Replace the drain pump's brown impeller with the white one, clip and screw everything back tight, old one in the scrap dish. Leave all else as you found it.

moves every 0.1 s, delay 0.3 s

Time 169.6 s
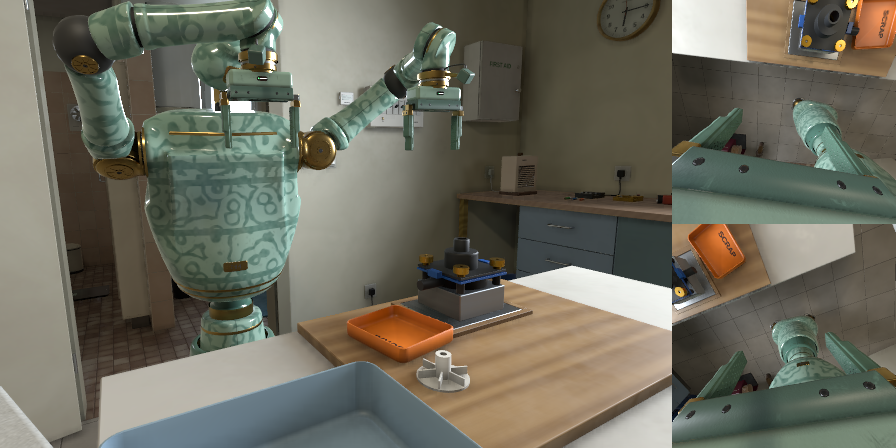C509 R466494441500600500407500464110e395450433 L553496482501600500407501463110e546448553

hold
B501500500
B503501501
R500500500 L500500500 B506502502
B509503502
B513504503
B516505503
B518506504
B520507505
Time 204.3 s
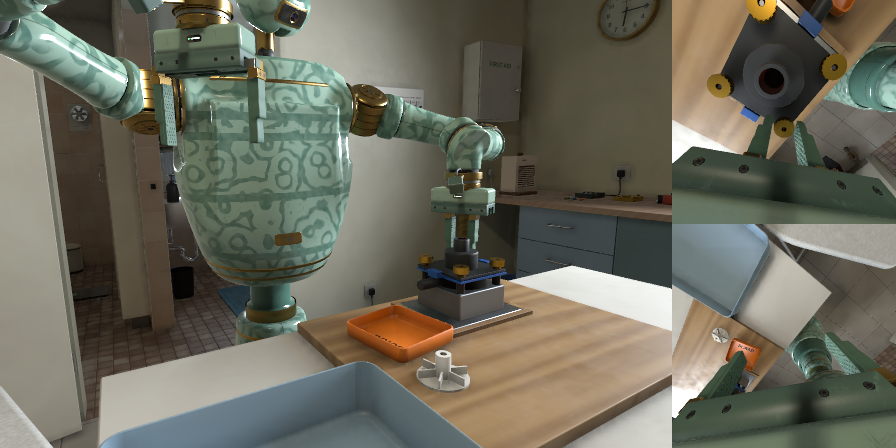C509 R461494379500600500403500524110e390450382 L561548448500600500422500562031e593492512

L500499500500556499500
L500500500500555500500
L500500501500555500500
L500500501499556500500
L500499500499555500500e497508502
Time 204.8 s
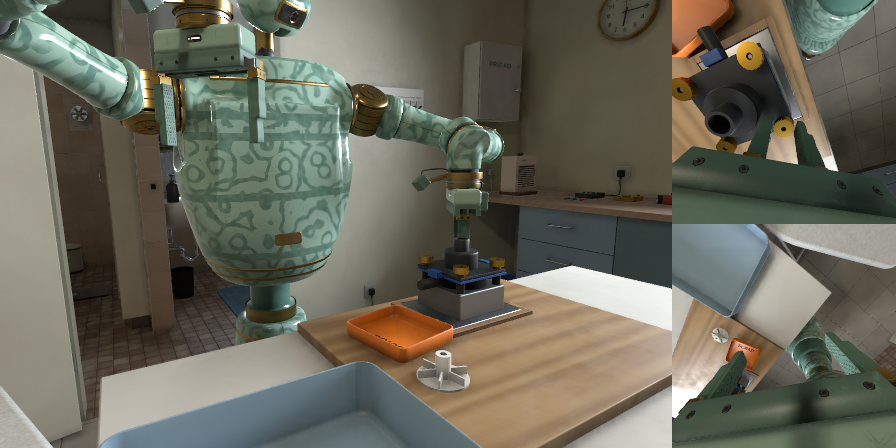C509 R461494379500600500403500524110e390450382 L561548448500600500512500599031e593494512

L500500501500556499500
L500500501500555499500
L499500500499556499500
L499499500499555500500
L500499500500555500500
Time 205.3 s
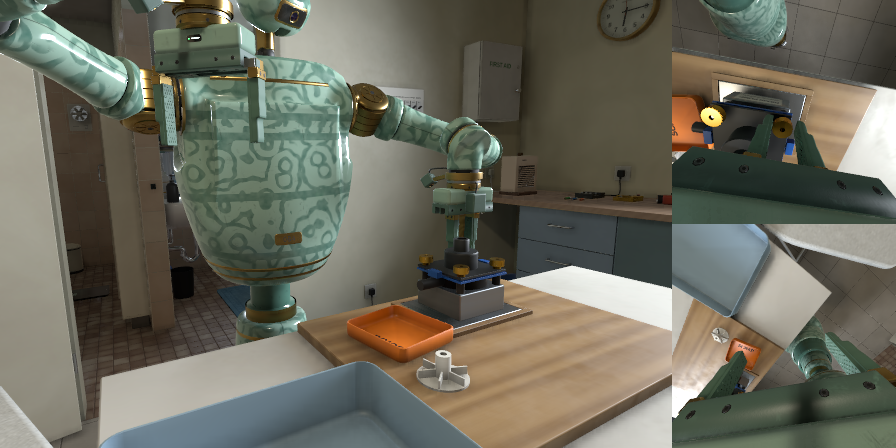C509 R461494379500600500403500524110e390450382 L561548448500600500595500532031e592497513

L500500501500556500500
L500500501500548500487
L500500500500510500500
L500499500500469500500
L500499500500448500500
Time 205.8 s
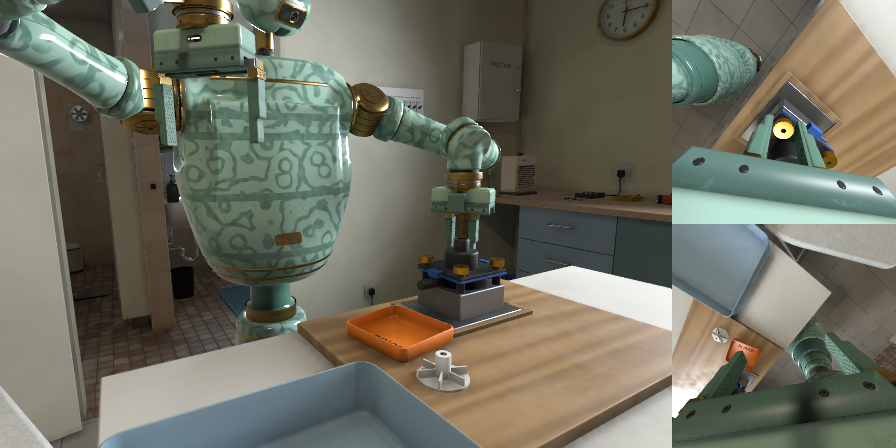C509 R461494379500600500403500524110e390450382 L561548448500600500578500437031e591499513

L500499500500445500500
L500499500500444500493
L500499500500444500504
L501499499500444500500e501498499
L501499499500444501500
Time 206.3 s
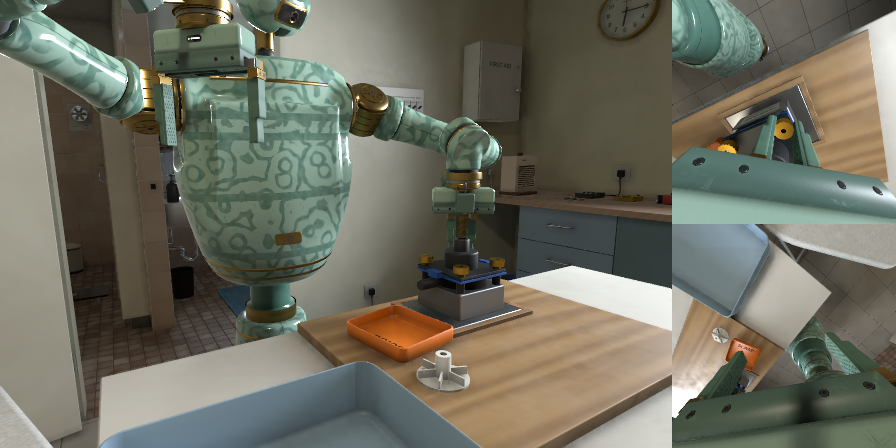C509 R460494379500600500403500524110e390450382 L561548448500600500600500494023e591498513

L501499499500444501500
L501499500500444501500
L502499500500444500500
L502499500500445500500
L502499500500444500500
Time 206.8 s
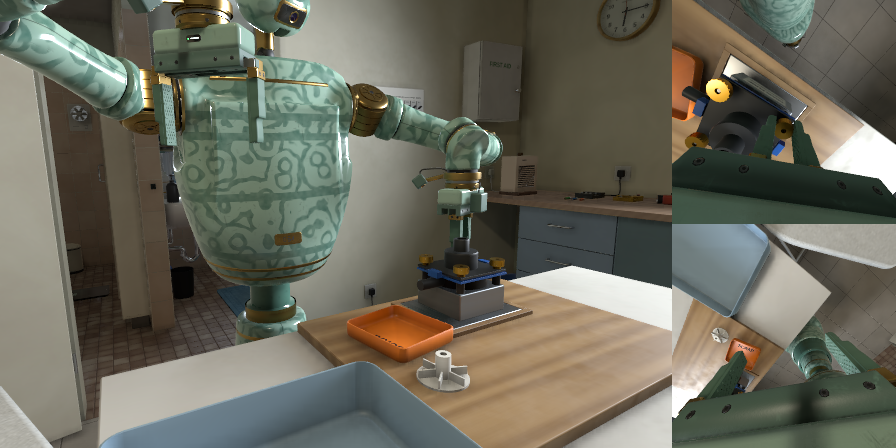C509 R460494379500600500403500524110e390450382 L561548448500600500557500582023e592496512

L502499500500444501500
L502499501500444501500
L502499501500444500500
L502499501501444500500
L502499502501444500500
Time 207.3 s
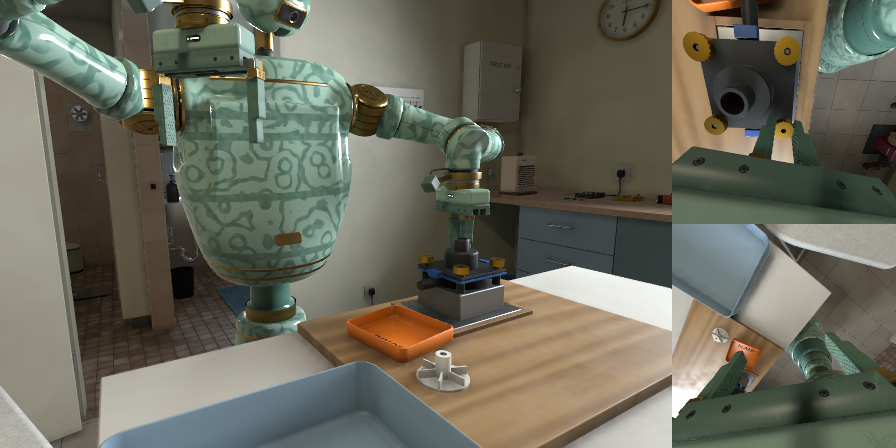C509 R460494379500600500403500524110e390450382 L561548447499600499460500591023e593493512

L502499502500444500500
L501499502500444501500
L501499502501445501500
L501499502501444501500
L500498502500444501500
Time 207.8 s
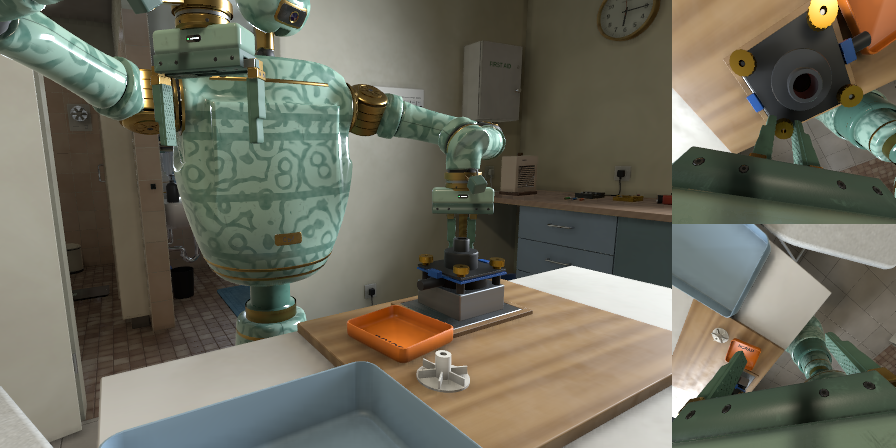C509 R460494379500600500403500524110e390450382 L561548447500600499401500513023e594491512

L500498502500445501500
L500498502500444501500
L499498501501445501500
L499498501501444500500
L499498501500449500500
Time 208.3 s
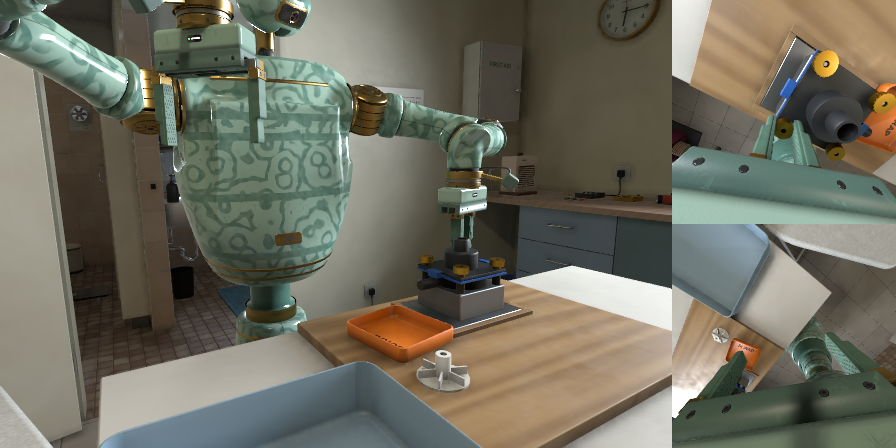C509 R461494379500600500403500524110e390450382 L561547448500600499437499422022e594489512

L499498501500467500500
L499498501500487501500
L499499500
hold
L499498500
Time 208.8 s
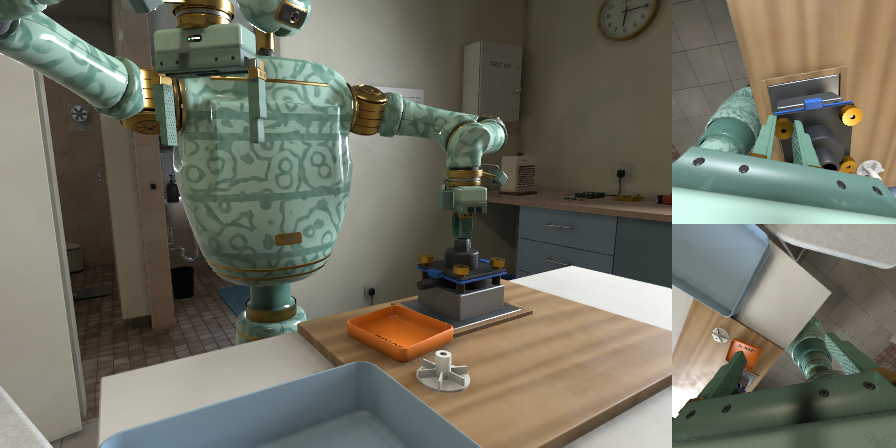C509 R461494379500600500403500524110e390450382 L561547448500600500512500401022e595487511

L499492500
L500484500500501500500
L504480499500508499500
L510481498500516499500
L522492494500519500500
L534505490500520500500
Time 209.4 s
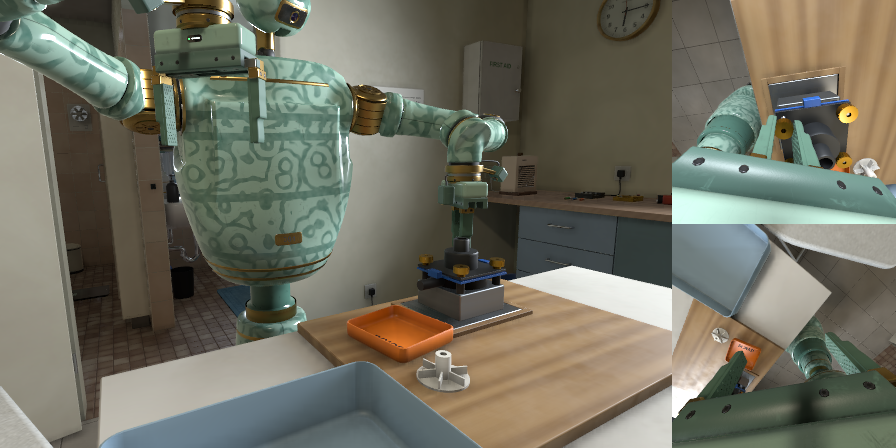C509 R461494379500600500403500524110e390450382 L561543448499600500512500401022e595486511

L541517489500520500500
L543524489500520499500
L540529489500520499500
L537533489500520499500
L533537491500520499500
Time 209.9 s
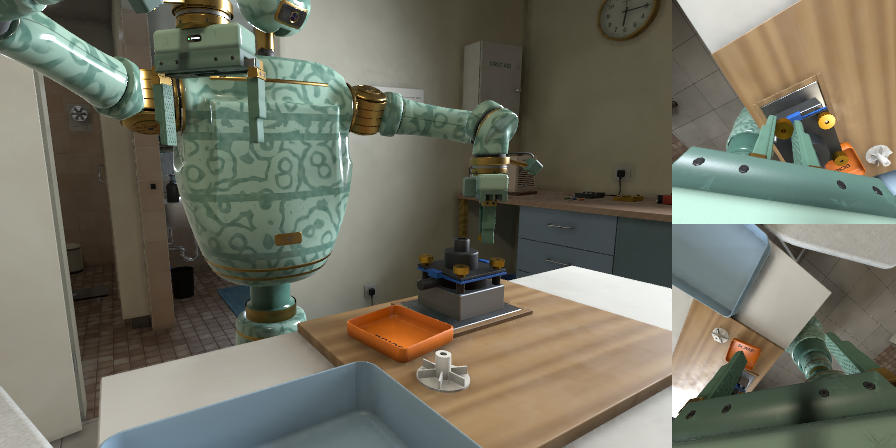C509 R461494379500600500403500524110e390450382 L575542444499600500479500402022e595485513

L529540492499520500500
L519537495499519500500
L511531498499520499500
L504521499500520499500
L500512500500519499500
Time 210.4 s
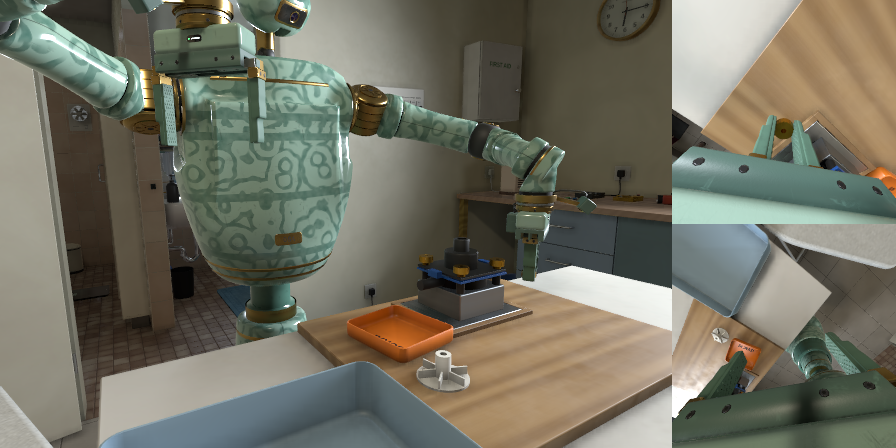C509 R461494379500600500403500524110e390450382 L594560439499600500445500416022e593492510

L499506500500512500500
hold
L499504501
hold
hold
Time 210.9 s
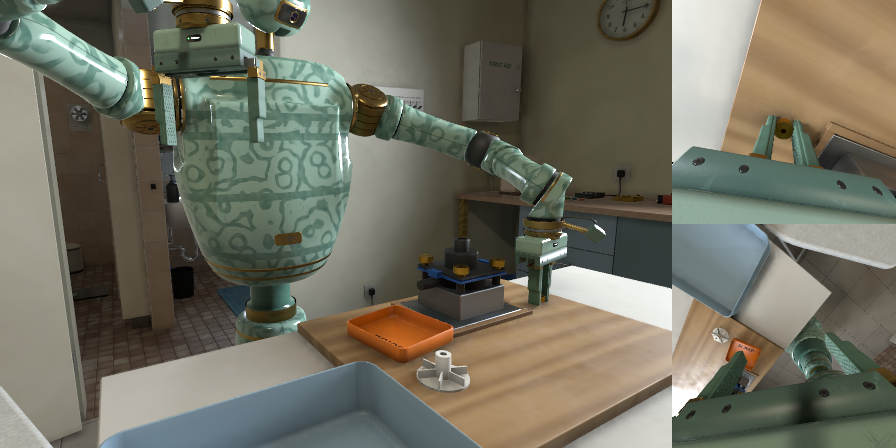C509 R460494379500600500403500524110e390450382 L597569438500600500422500438023e592497508

hold
hold
L500500500500500500500
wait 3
L500499500500500500500
hold
hold
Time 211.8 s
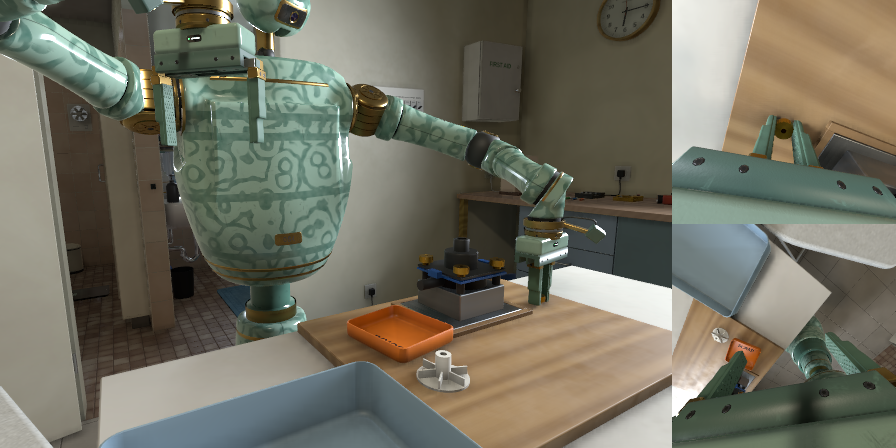C509 R461494379500600500403500524110e390450382 L597569438500600500421500439022e592497508

hold
L499500501500500500514
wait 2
L500499500
L500497500500501500500
L500492500500508500500
L498483500500516500500
L494468498500520500500
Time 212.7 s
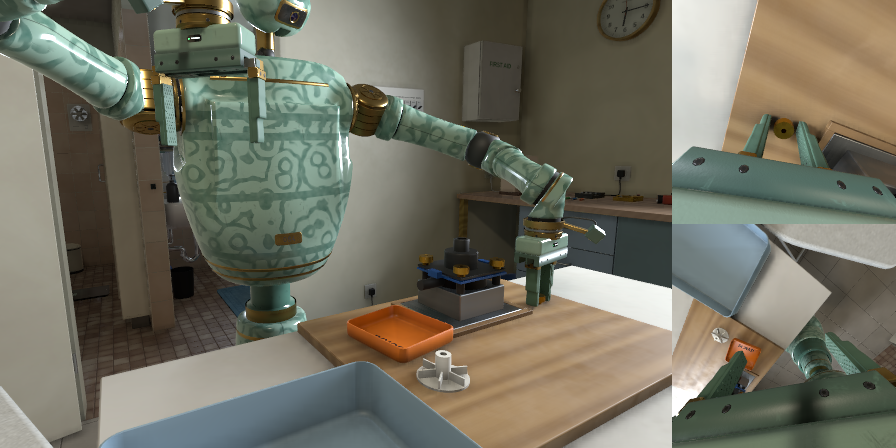C509 R461494379500600500403500524110e390450382 L597569438500600500421500439036e592497508

L488456495500520500500
L480453491500519500500
L471455488500520500500
L464459485500520500500
L460463484500520500500
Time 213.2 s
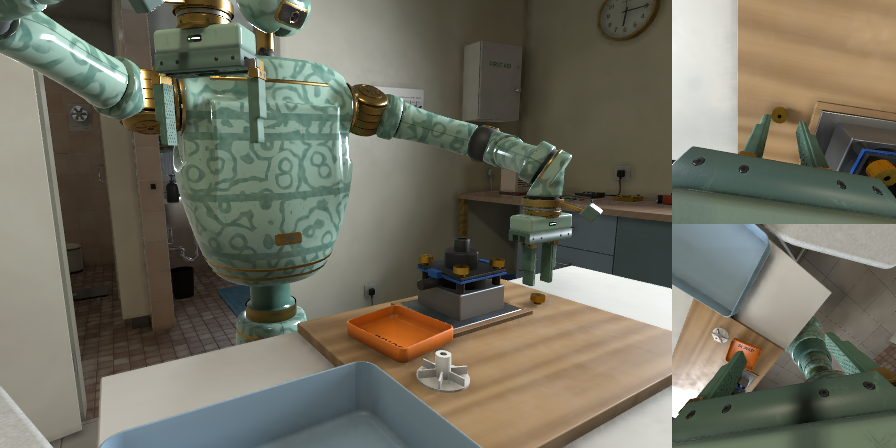C509 R461494379500600500403500524110e390450382 L594557437500600500408500462036e593493509

L457469482500520500500
L454474481500520501500
L451482480501520501500
L452492480500520500500
L457507483500520500500
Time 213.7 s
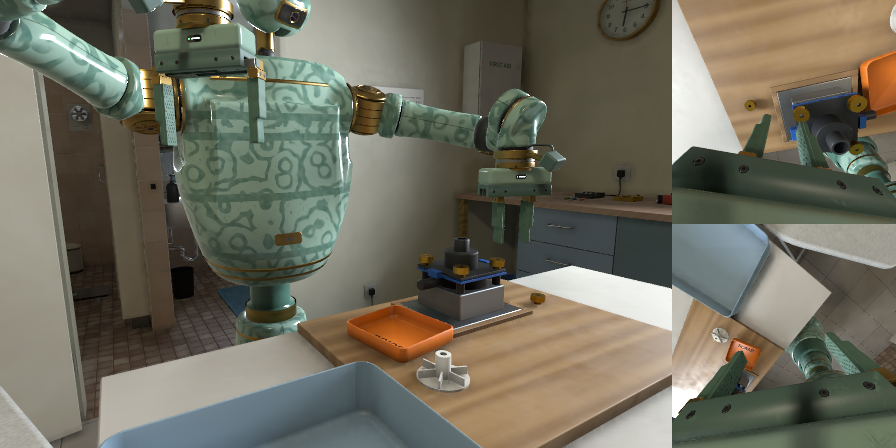C509 R461494379500600500403500524110e390450382 L576536429501600499400501498036e594488498

L466519487500519501500
L480522493500519501500
L493518498499523500500e493521499
L499510500499535500500e495518502
L499503501500548500500e495514501
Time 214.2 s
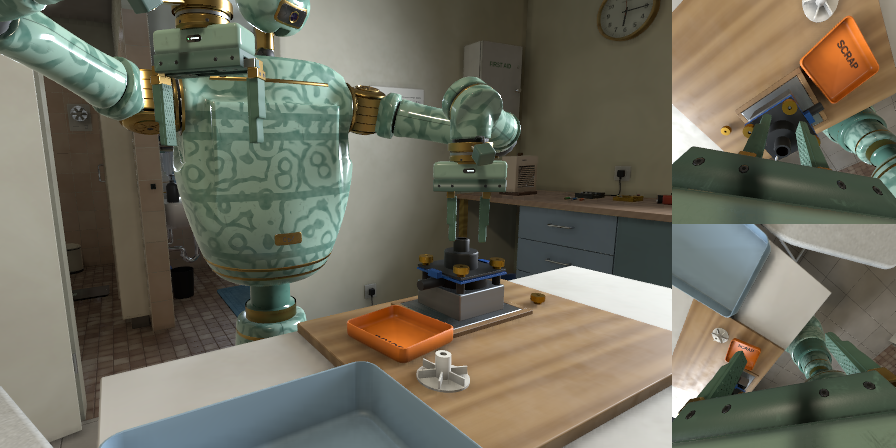C509 R460494379500600500403500524110e390450382 L554536419500600500406500534036e588491481

L500500501500554500500
L500500501499555500500
L500500501499555500500
L500500500499554499500e494514500
L500500500499554499500
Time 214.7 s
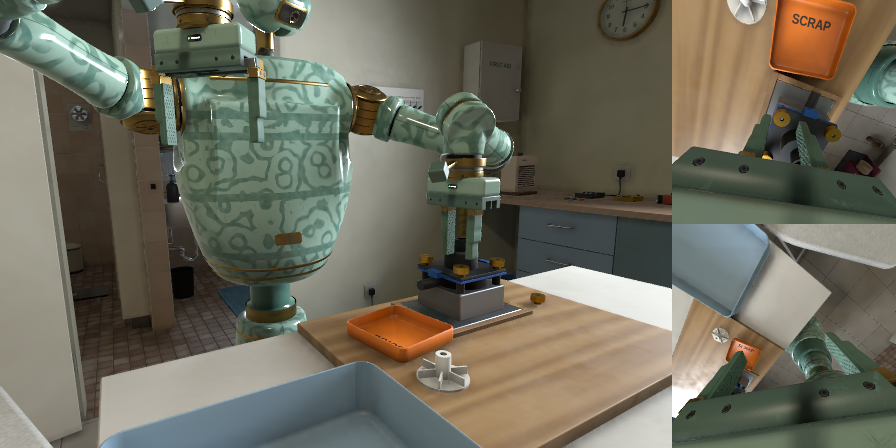C509 R461494379500600500403500524110e390450382 L552541418500600500451500587036e585499480

L500500501500555500500e492515500
L501499501500556500500
L500500501499555500500e496507500
L500500500499554499500
L500499500499549499500e500501500
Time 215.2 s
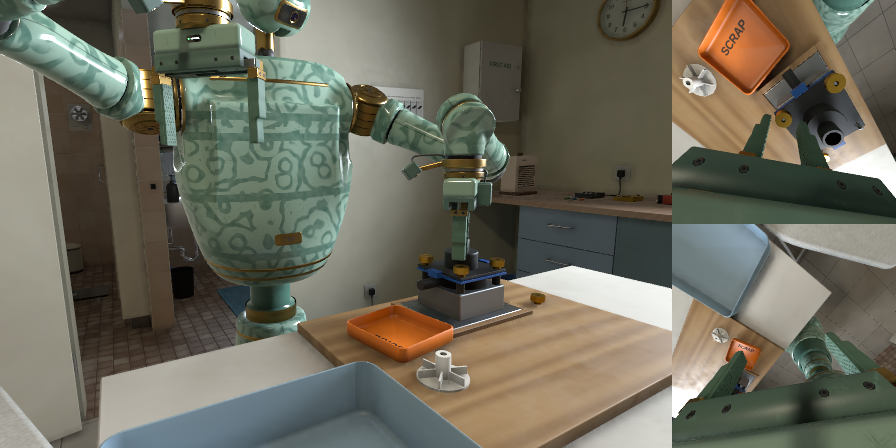C509 R461494379500600500403500524110e390450382 L552541418500600500547500588036e582506480

L499499500500531500500
hold
hold
hold
hold
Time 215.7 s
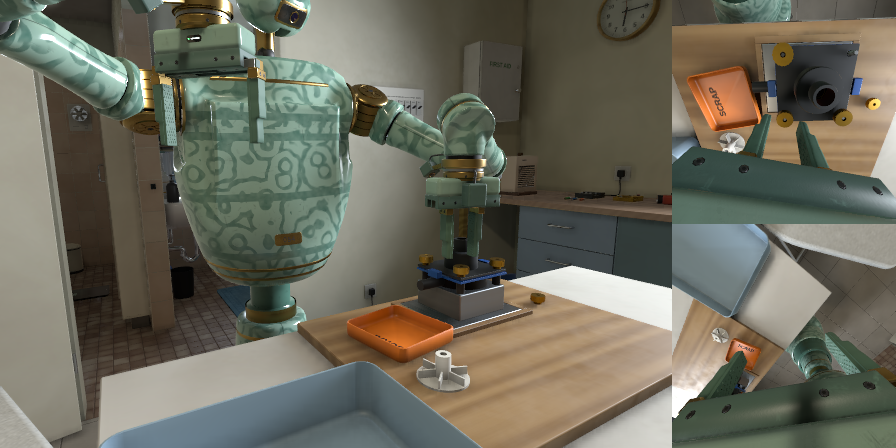C509 R461494379500600500403500524110e390450382 L552541418500600500598500521036e581508480

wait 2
L501505500500503500500
L502510500500506500500
L502513500500508500500
L501514500499508500500
L500513500499507500500
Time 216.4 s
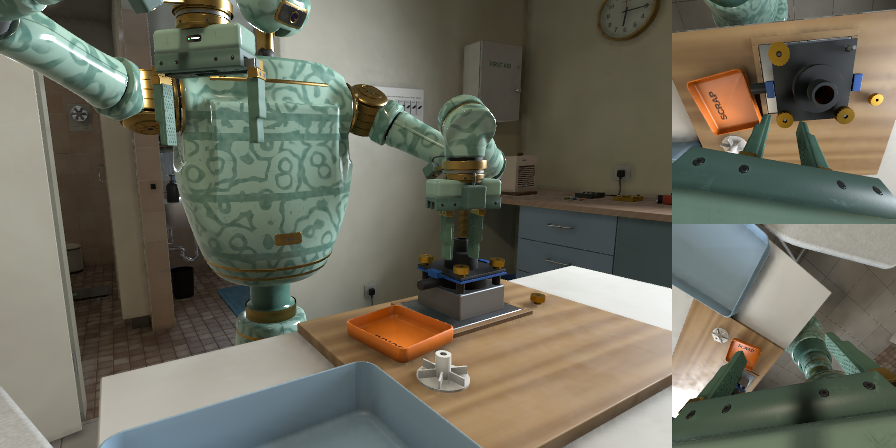C509 R461494379500600500403500524110e390450382 L552542418500600500599500517036e581509480

L500510501500507500500
L500505501
hold
hold
L499500500500500499464
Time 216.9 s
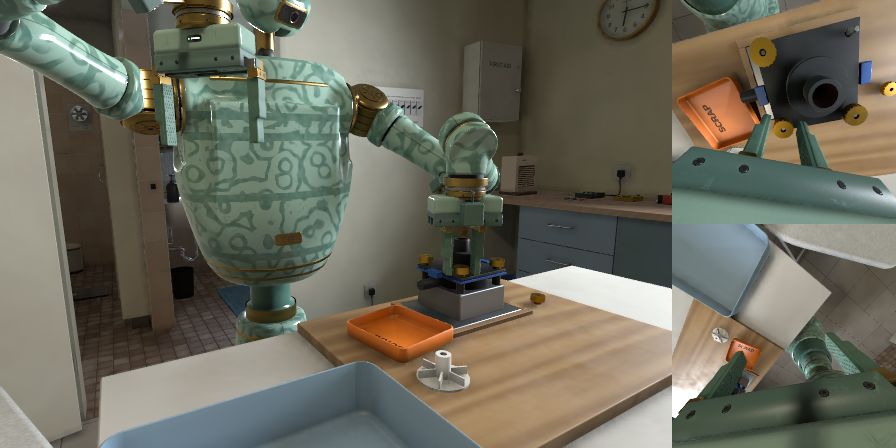C509 R461494379500600500403500524110e390450382 L553548418499600500600501503036e577515482

hold
hold
hold
L500499500500497500500
L500499500500478500500
L500499500500456501500
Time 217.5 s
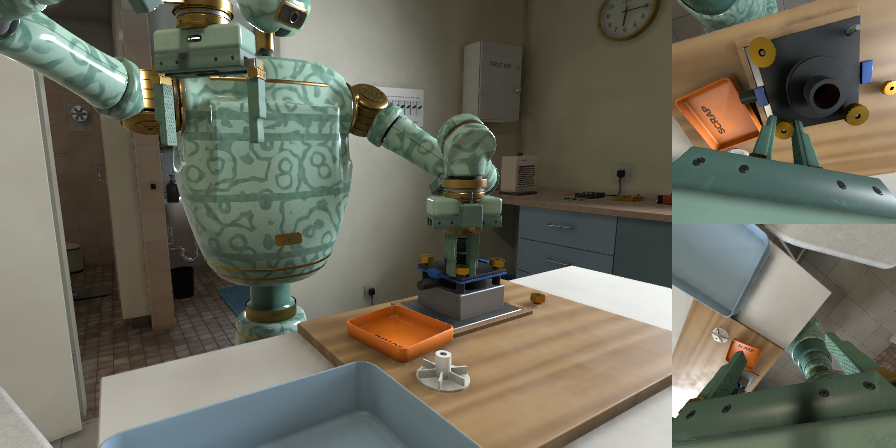C509 R461494379500600500403500524110e390450382 L553549418500600500600500503022e577515482

L500499500500445501500e507489500
L500499500500444500500
L500499500500443500500
L500499500501443501500e506489499
L500498500501444501500
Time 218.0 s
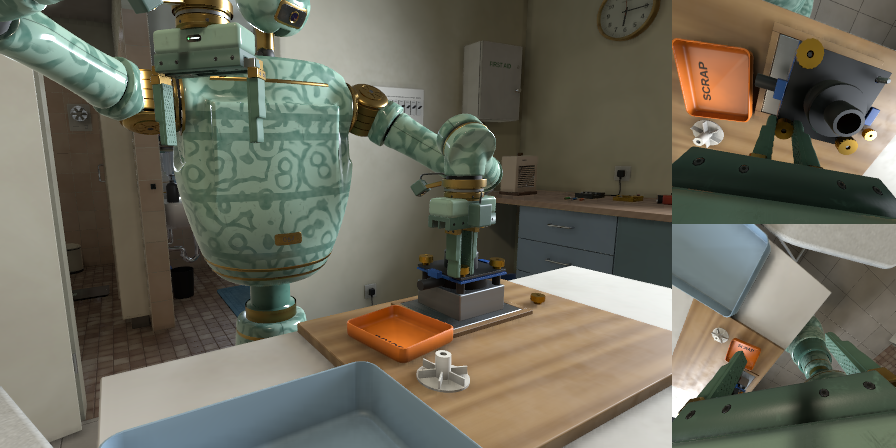C509 R460494379500600500403500524110e390450382 L552549418500600500585500553022e579512482

L500498500500444500500
L500498500500444500500
L500498500500444500500e504491499
L500498500500444500500
L500498500501444501500
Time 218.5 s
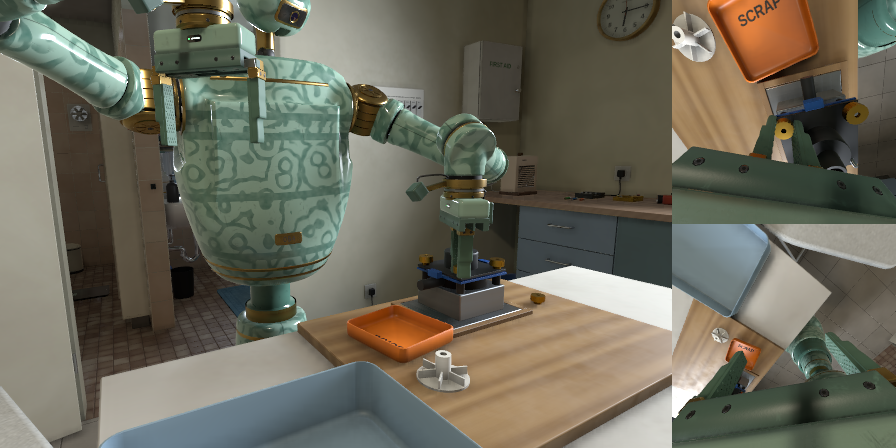C509 R461494379500600500403500524110e390450382 L552549417500600500488500599022e583506482

L500498501501443501500
L500498501500444501500e504492499
L500498501500443501500
L499498501501443501500
L499498501501444501500
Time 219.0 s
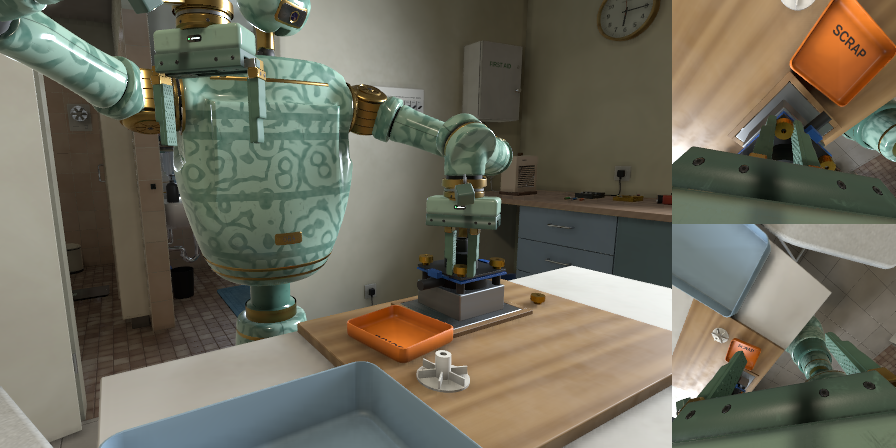C509 R461494379500600500403500524110e390450382 L553549417500600499408500540022e585500481

L499498501500444501500
L499498501500443501500e502493500
L498498500500444501500
L498498500500443501500
L498498500500447501500
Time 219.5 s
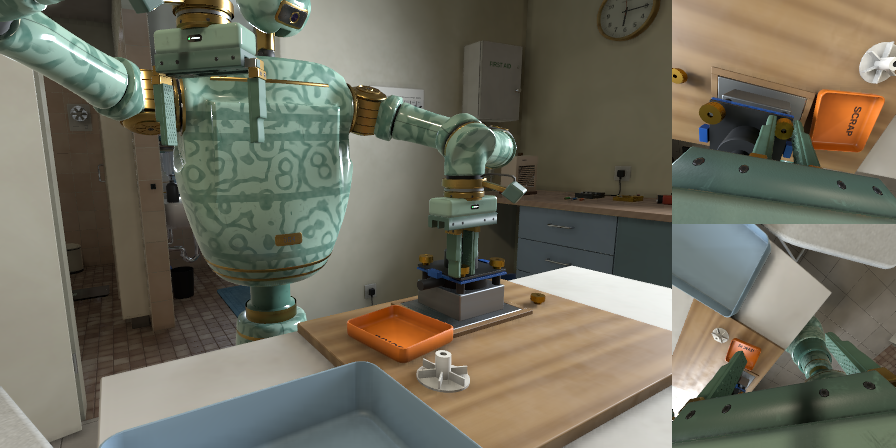C509 R461494379500600500403500524110e390450382 L553549417501600500419500442022e587496480

L498498500500467501500
L498498500500488501500
hold
hold
L499499500500500500500
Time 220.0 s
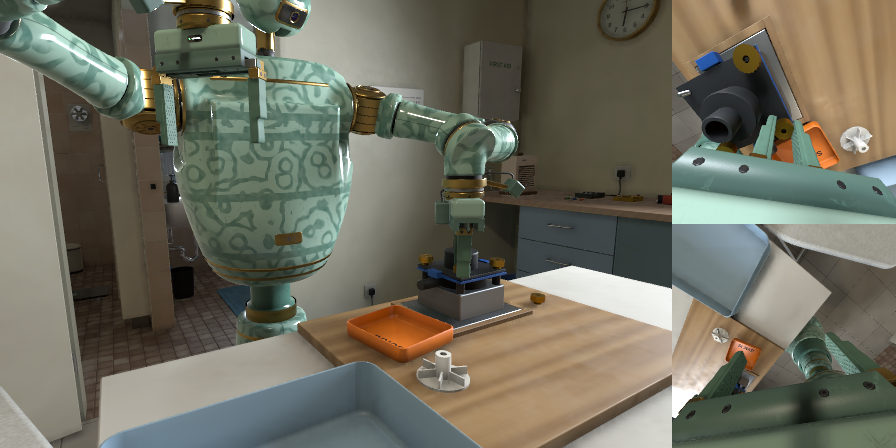C509 R461494379500600500403500524110e390450382 L553549418501600500487500401022e588492480

hold
hold
hold
L500499500500500500500
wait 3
L499499500500504500510
L498499500499523501508
L498498500500543501500
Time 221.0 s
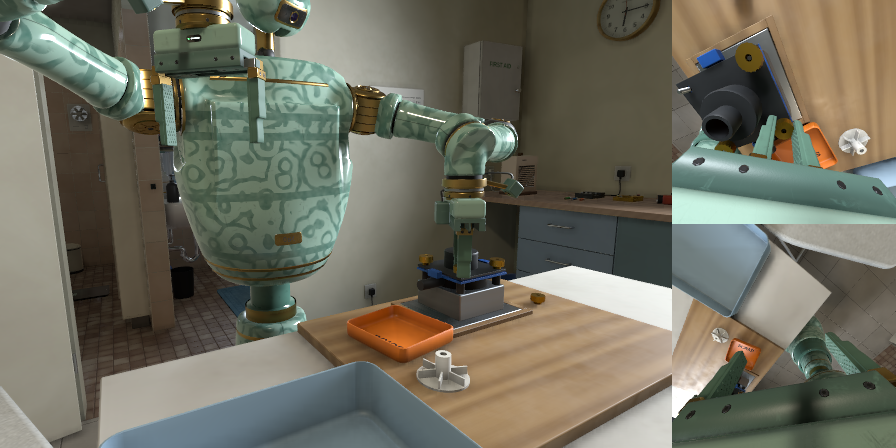C509 R461494379500600500403500524110e390450382 L553549418501600500488500401022e588492480

L499499500500552500500
L500499500500554500500
L500500501500554500500
L500500501500555500500e497511502
L500500501499555499500
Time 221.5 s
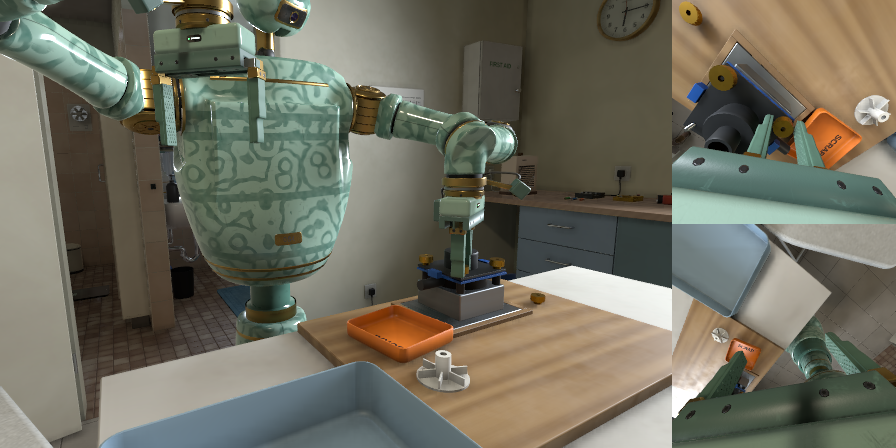C509 R461494379500600500403500524110e390450382 L553548417500600500441500419030e587493480

L500500501499553499500
L500500501500553500500
L500500500500554500500
L499500500500553499500e496510501
L500499500499554499500
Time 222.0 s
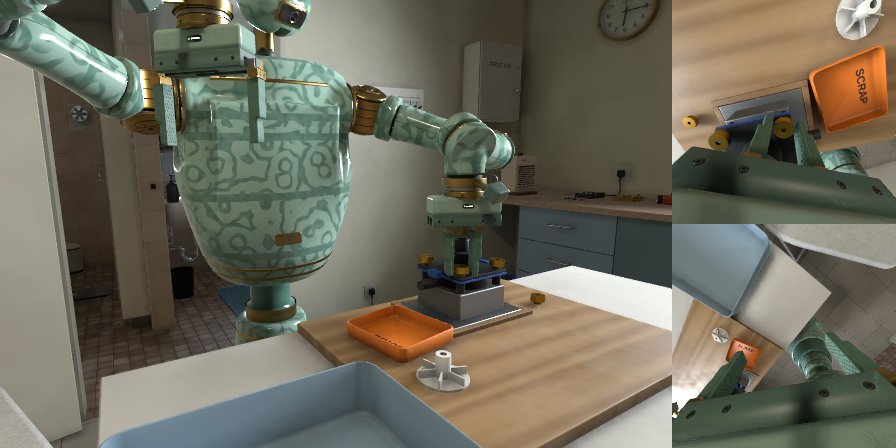C509 R461494379500600500403500524110e390450382 L553548418500600499400500505030e586498481

L500500501500554500500
L500500501500553500500
L500500501499553500500e495511501
L500499501499553500500
L500500501499553499500
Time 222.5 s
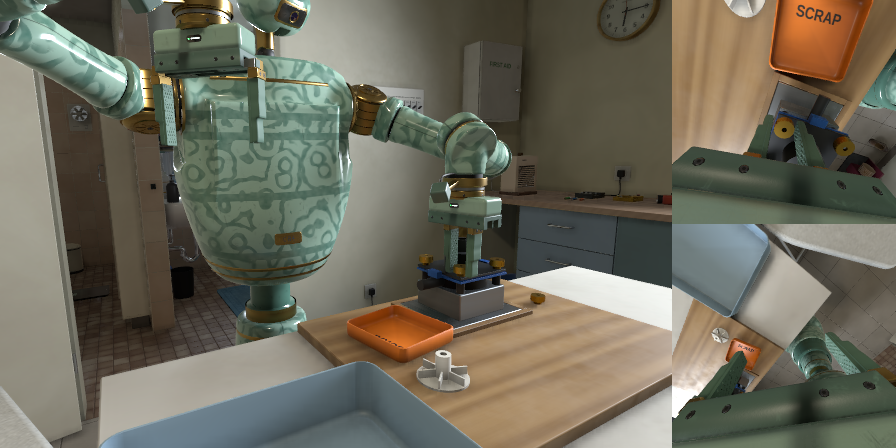C509 R461494379500600500403500524110e390450382 L553548418500600500450500587030e584502481

L500500500499554499500e494511500
L500500500500554499500
L500500500500554500500
L500500501500553500500e493511501
L500499501499554500500
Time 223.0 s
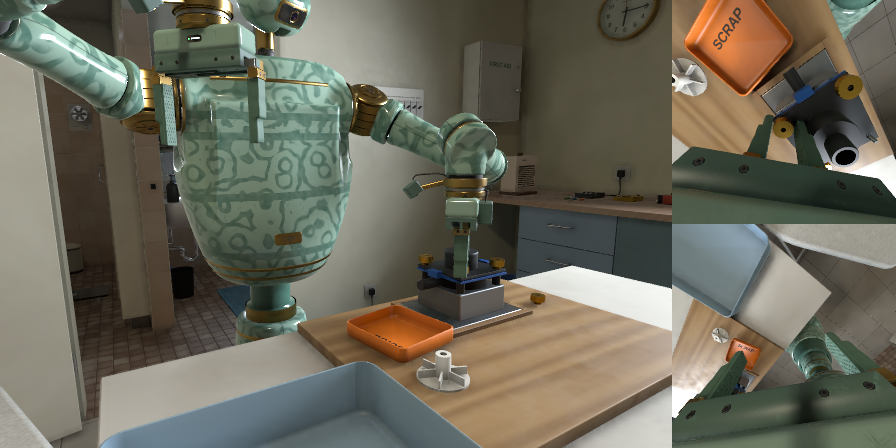C509 R461494379500600500403500524110e390450382 L553548418500600500544500590030e582508482

L500500501499554500500
L500500501499554500500e492512500
L500500500499554500500e496507500
L500500500499554499500
L500499500499554499500e500499499
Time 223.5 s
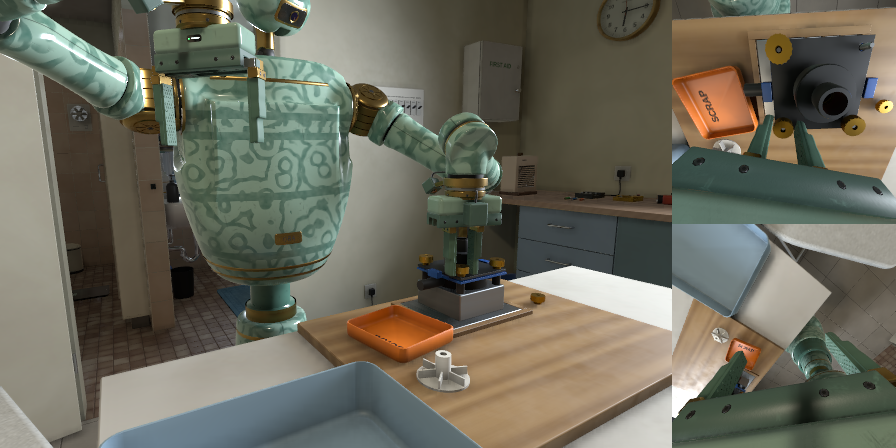C509 R461494379500600500403500524110e390450382 L553548418500600500599500512030e579513482

L499499501500546500487
L500499501500510500500
L500500500500470500500
L500499500500448500500
L500499500501444500500e507489499
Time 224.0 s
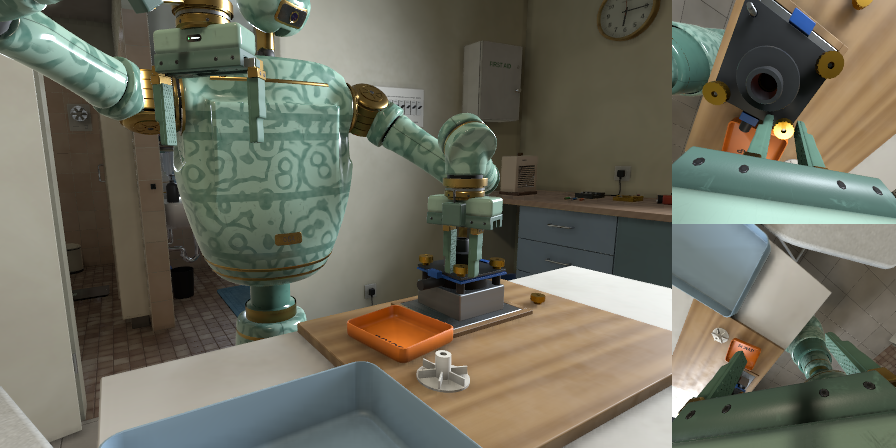C509 R461494379500600500403500524110e390450382 L553548417500600499573499432030e577515482

L500499500501445500500
L500499500500444500500
L500499500500445500492
L500499500500445501500
L500499500500444501500e504491499
